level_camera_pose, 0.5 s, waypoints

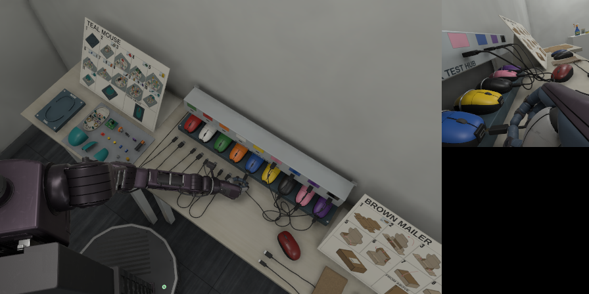R 114 1257 464, 63 54 56, 72 -15 -68, 0, tips 15 32 91, 16 44 92, 6 37 57, -8 35 51, -18 34 46. Base. Camera 1293, 2 90 43, 100 -2 0
R528814366563554556572485432000t500500500i500500500m500500500r500500500l500500500 B500500500

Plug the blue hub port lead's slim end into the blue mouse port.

R529815367562553558574486434000t500504498i501496498r500500499 B500500501
